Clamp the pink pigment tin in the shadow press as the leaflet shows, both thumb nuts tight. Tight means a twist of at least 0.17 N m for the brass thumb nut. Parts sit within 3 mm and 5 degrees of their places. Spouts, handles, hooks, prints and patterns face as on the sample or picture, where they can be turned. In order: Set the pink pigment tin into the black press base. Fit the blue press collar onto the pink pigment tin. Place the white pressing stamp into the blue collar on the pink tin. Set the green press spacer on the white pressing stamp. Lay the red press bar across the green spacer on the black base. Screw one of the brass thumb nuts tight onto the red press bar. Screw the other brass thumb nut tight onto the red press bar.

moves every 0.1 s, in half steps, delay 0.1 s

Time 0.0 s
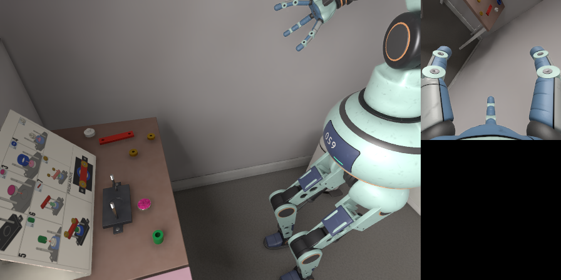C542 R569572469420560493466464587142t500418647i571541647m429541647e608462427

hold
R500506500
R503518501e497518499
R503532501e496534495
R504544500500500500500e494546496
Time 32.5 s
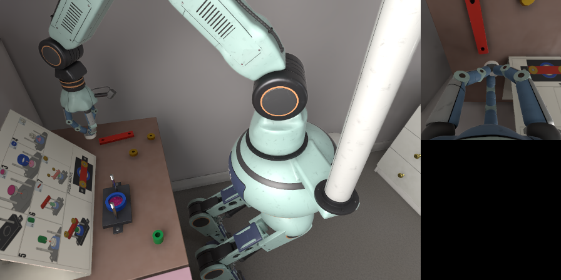C542 R414632403500600500476500403007t500491647i511507646m489506646e476511387

R551470414i489493494m511494494
R552470412
R551472414m511495494
R551472412
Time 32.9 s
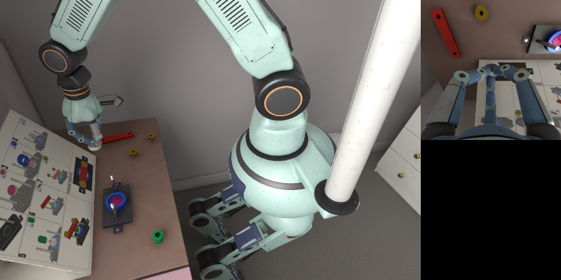C542 R425626384499600500476500403007t500491647i511507646m489506646e486501379

R551470412
R551470414
R546478423
R540488434
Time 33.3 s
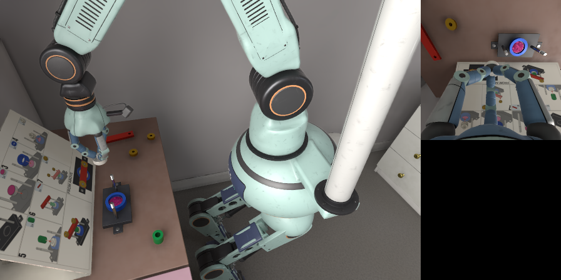C542 R436619365499600500476500403007t500491646i511507646m489506646e496494373

R530502447
R525514460
R518530471
R512544478
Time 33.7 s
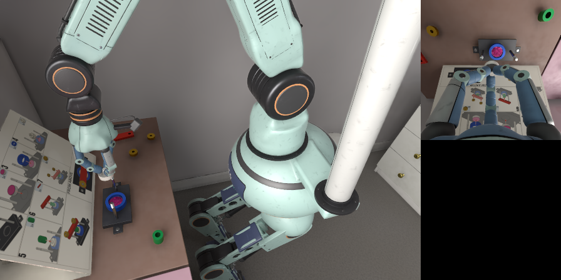C542 R444619353500600500476500403007t500491646i511507646m489506646e500493369

R507560486
R503570492
R501560497
R500542500
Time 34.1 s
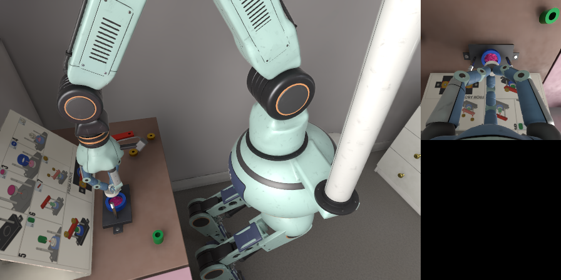C542 R445632350500600500476500403007t500491646i511507646m489506646e492498366

R501522502
hold
R500500500
hold
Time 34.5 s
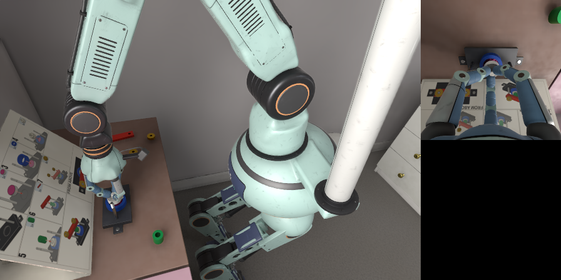C542 R445637350500600500476500403007t500491646i511507646m489506646e488501365

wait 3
R499504503
R499506503
R499510503
R500512500
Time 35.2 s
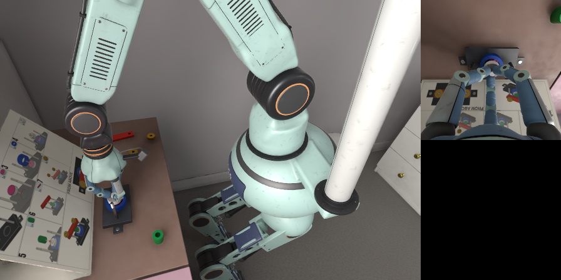C542 R445638350500600500476500403007t500491646i511507646m489506646e488501365

R500514500
R500512500
R500508500
hold
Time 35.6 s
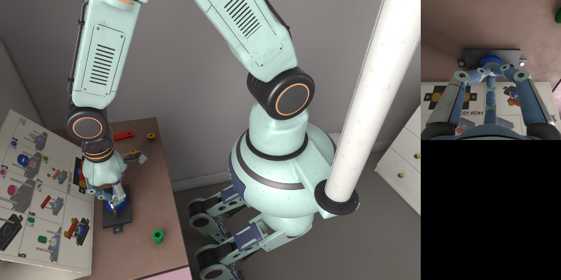C542 R445641350500600500476500403006t500491646i511507646m489506646e486503364

hold
Rt500504498i494497497m506497497
R500500500t500501500i499500500m501500500
Rt500498500i502501500m498501500
Rt500496500i504502500m496502500
Rt500487500i509505500m491505500
Rt500481499i513507500m488507500
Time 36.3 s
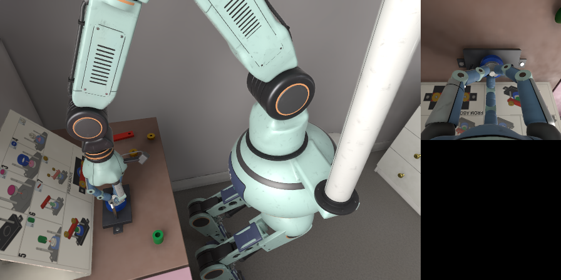C542 R445641350500600500476500403013t500488647i514508646m487507646e486503364

Rt500481499i508504500m492505500
Rt500493500
Rt500501500
Rt500504501
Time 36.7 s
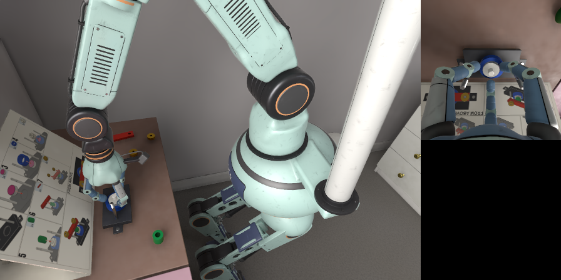C542 R445641350500600500476500403039t500470646i523513647m477513646e486503364

hold
hold
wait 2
R502492499
R504478498
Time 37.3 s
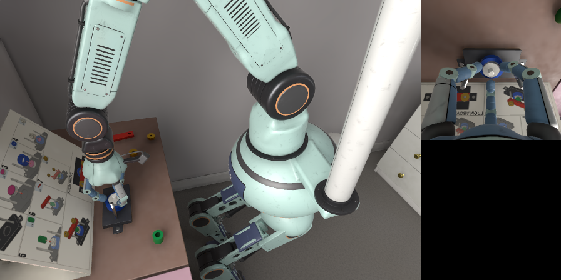C542 R445641350500600500476500403037t500473647i523513647m477513646e486503364

R511470500
R522468500
R536476498
R552486496
